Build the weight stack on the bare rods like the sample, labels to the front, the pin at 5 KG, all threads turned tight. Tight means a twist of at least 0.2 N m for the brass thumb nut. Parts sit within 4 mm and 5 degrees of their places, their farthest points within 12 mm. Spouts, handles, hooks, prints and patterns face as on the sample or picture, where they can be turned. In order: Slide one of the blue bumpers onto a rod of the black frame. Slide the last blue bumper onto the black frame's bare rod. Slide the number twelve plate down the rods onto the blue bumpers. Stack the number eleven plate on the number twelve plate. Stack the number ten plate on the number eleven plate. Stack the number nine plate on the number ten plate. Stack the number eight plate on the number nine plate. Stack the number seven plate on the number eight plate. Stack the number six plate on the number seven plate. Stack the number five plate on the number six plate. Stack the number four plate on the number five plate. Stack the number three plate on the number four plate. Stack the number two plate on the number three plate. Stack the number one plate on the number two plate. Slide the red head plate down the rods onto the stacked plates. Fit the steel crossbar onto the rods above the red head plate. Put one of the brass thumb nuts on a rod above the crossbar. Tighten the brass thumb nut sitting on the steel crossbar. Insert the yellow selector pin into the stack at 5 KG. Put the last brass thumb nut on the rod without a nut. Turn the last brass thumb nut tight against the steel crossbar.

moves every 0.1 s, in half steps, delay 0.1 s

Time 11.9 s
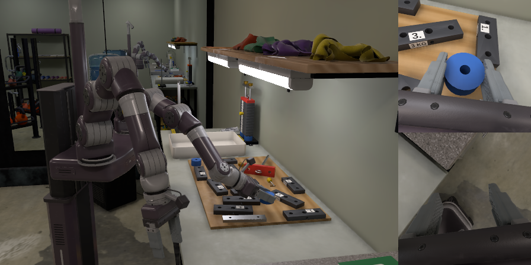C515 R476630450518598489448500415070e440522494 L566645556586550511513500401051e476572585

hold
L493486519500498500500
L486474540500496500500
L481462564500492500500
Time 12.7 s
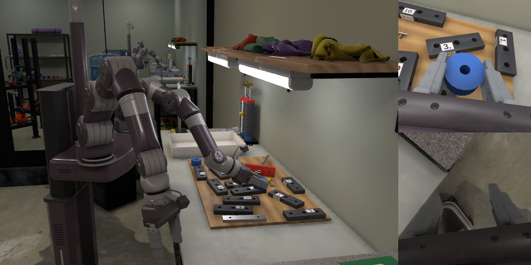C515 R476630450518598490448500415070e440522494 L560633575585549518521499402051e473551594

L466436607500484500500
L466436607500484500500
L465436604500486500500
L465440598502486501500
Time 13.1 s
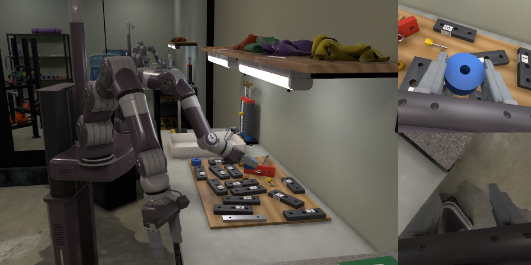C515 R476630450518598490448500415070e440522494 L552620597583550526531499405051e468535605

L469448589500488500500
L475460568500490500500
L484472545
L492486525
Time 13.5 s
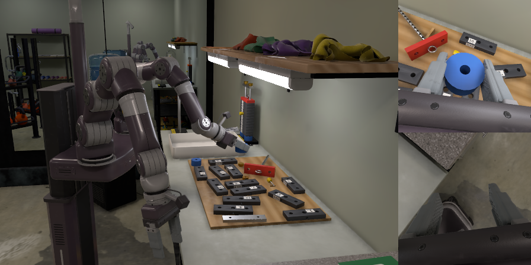C515 R476630450518598489448500415070e440522494 L546610612581550532537499407051e462526613

L496494509500498500500
hold
hold
hold
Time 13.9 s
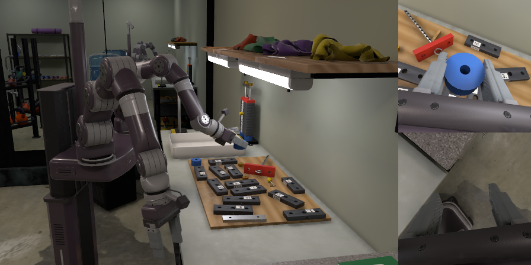C515 R476630450518598489448500415070e440522494 L546609614580550533538500408051e462526614

B500506505
B500516514
B499527525
B499538535
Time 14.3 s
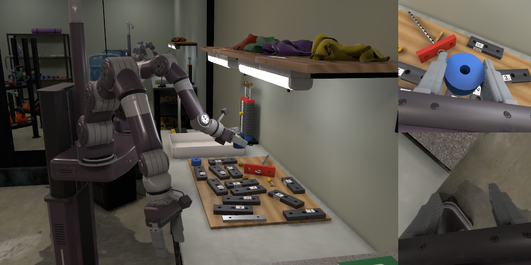C515 R479631453518598490449501414070e442522497 L546609618580550535540500408051e462526618

B498548543
B498556550
L497498503 B497561556
B496565560
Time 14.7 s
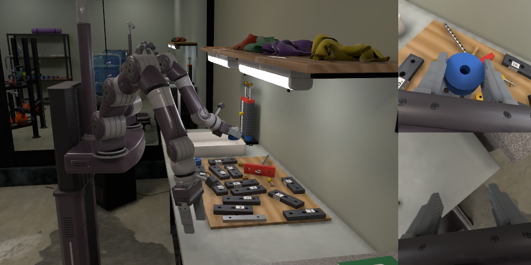C515 R499630490519598492462500407070e458521532 L542610663574550545553499415051e458525654

B496567562
B496567561
B496565559
B497561556
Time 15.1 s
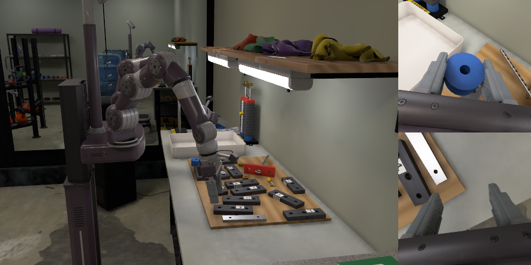C515 R515630532520598495477500403070e467521562 L529610710566550556565499424051e450525683

B497555550
B498547543
B499537535
B499527525
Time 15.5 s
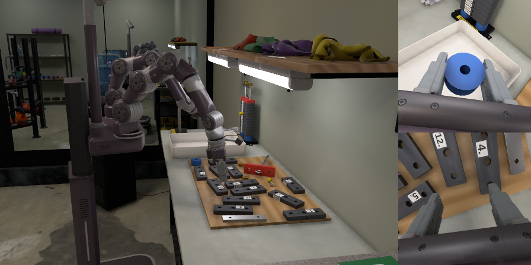C515 R523630578521598498494500400070e472522602 L509610756556550566577499436051e434525718

B499516514
hold
hold
hold
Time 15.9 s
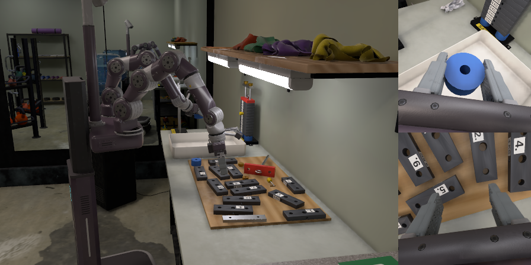C515 R524630588521598499497500400070e472522607 L503610765553550568579499439051e431526723

hold
hold
hold
hold
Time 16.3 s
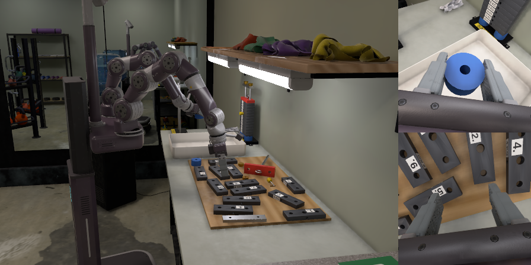C515 R525630587521598499497500400070e472522607 L503609765553550569579499439051e431526722

hold
hold
hold
L483488517500496500500
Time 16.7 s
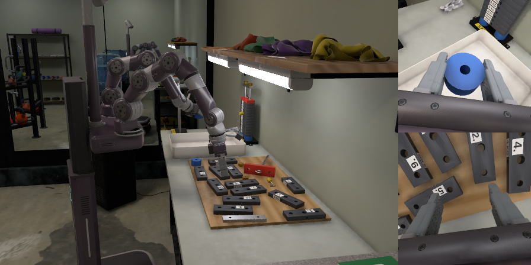C515 R525630587520598500497500400070e472522607 L503609764553550569579500439051e431526722

L463476533499492502500
L443460552499486504500
L428448568498482506500
L415440578498480506500
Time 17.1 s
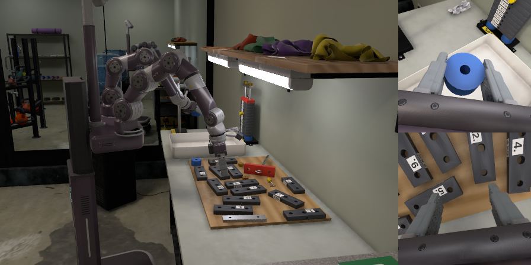C515 R525630588520598500497500400070e472522607 L495604772548551571583501444051e423519726

L411434583498478506500
L411430583498478506500
L412428581499480504500
Re500502500 L414428580499480502500e441454509
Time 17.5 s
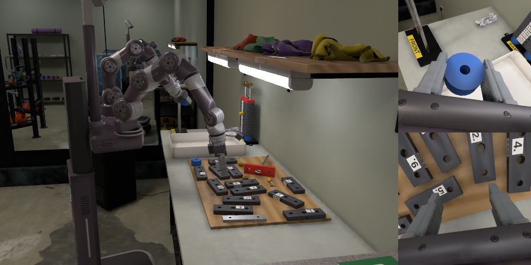C515 R524630587520598500497500400070e472522607 L477590789536555576590502456051e408508729

Re500502500 L416424581499482502500e446456506
L419422580500482500500
L421418580501484498500
L423416579503486497500
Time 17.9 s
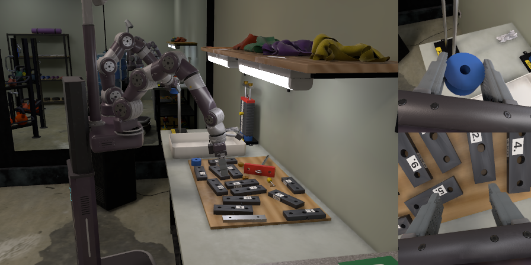C515 R525630588520598500497500400070e472522607 L460574805526555579594502467051e397500729

L428414579503486497500
L433416577505488498500
L440422571508490497500
L454438555507492498500
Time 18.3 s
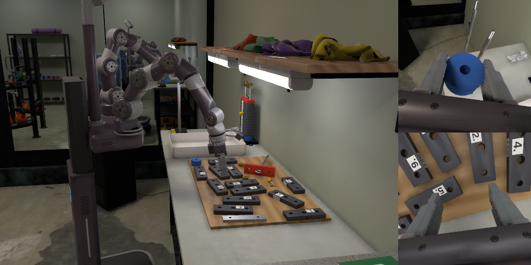C515 R524630588521598500497500400070e472522607 L446557821521553582597501475051e390497728

L468458537504494500500
L484476517503496499500
L493490506
hold
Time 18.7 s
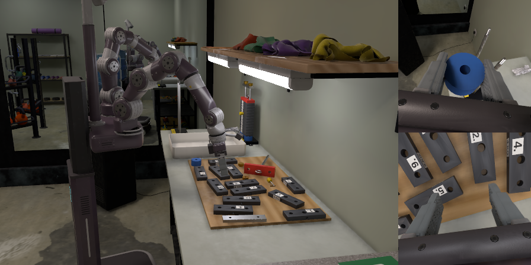C515 R524630588521598499497500400070e472522607 L440550827518550585598501478051e390496728

hold
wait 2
L496500499
hold
hold
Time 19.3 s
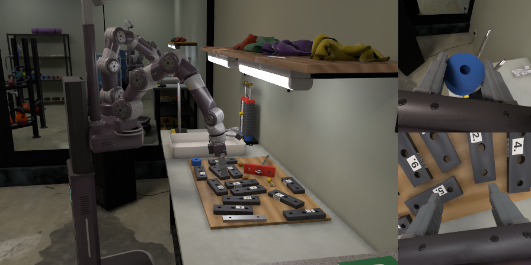C515 R524630588521598499497500400070e472522607 L440550827518550585598501479051e390496728

hold
L517504511
L541512523
L570524536
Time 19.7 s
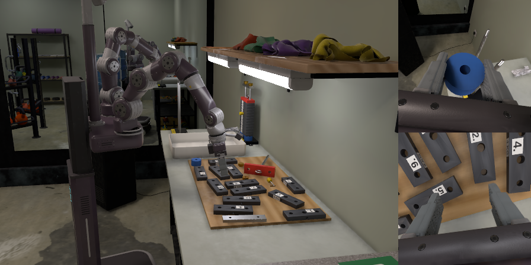C515 R524630587521598500497500400070e472522607 L444551829518550584598501479051e393497732

L593530548
L604534552
L599534550503502499500
L572536535
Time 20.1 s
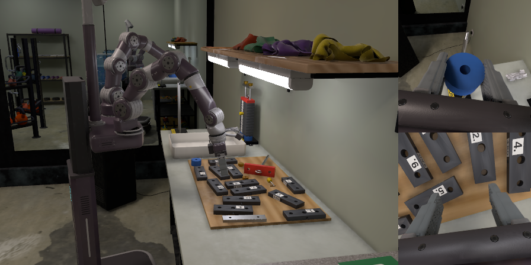C515 R525630588521598499497500400070e472522607 L465559840518551584598501479051e409504746

L541538521
L516538509
L502536501
L496524499
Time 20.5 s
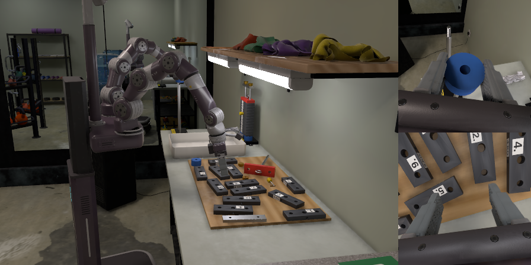C515 R524630588521598499497500400070e472522607 L471567843518550585598501478051e415510750

hold
hold
hold
hold
L497502501
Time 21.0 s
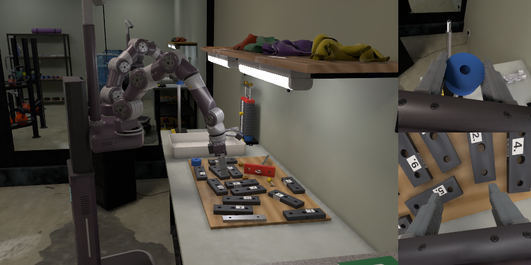C515 R524630588521598499497500400070e472522607 L471568843518550585598501478051e415510751

L497504501
L497506501
L497506501
L498508499
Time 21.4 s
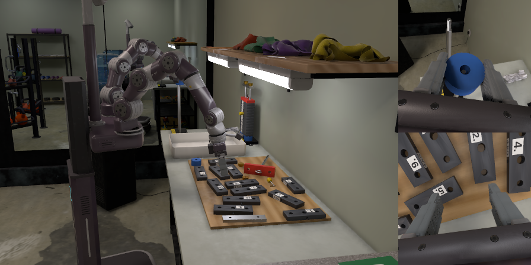C515 R524630588521598499497500400070e472522607 L471570843518550585598501478051e415511751

L498508499
hold
hold
hold
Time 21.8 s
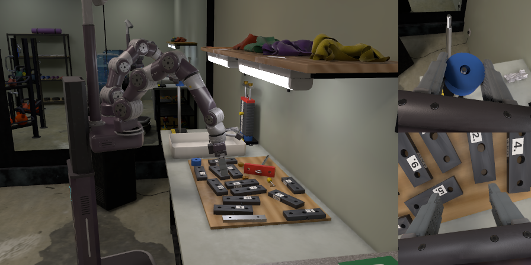C515 R524630588521598499497500400070e472522607 L471571843518550585598501478051e416511751

L497520501
L497548501
Re500502500 L497580501e522532521
L498604499e530546527
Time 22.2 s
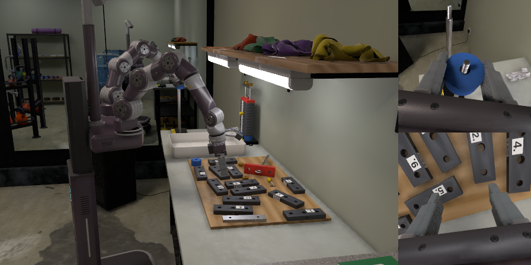C515 R524630587521598500497500400070e472522607 L471578843518550585598501478051e417513753

L498622499e537558532
Re497500501 L498630499e534572533
L498630499501502498500
L498630499
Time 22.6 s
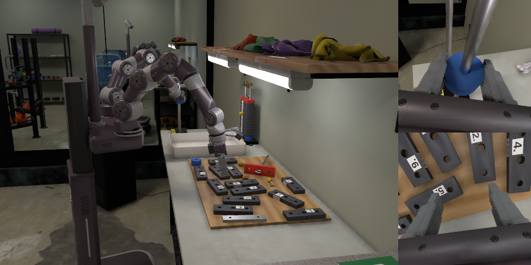C515 R524630588521598500497500400070e471522608 L471608843519550585598501478051e425530761

L498630499
L499630497
L499624497
L499616497
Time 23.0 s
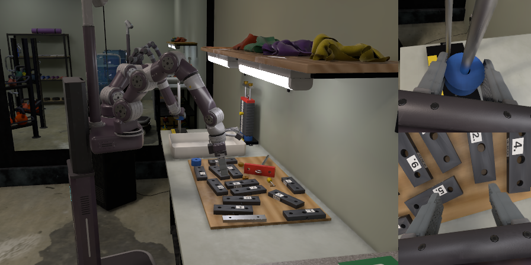C515 R524630588521598499497500400070e471522608 L471636843519550585598501478051e432551767

L499592497
L499566497
L499542497
L498526499
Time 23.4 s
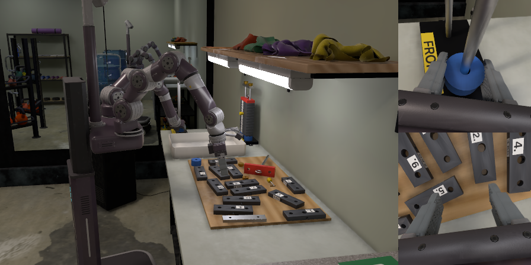C515 R524630588521598499497500400070e471522608 L471652843519550585598501478051e434565769

L498512499
hold
hold
L499498497500500500518
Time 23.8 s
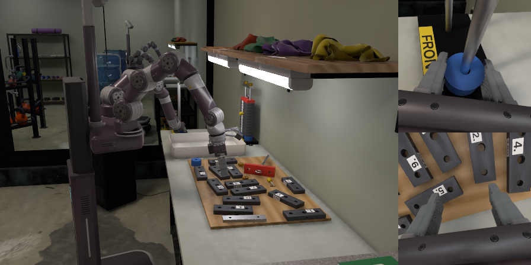C515 R524630588521598499497500400070e471522608 L471654843519550585598501478051e434566769

hold
L498496499
hold
hold
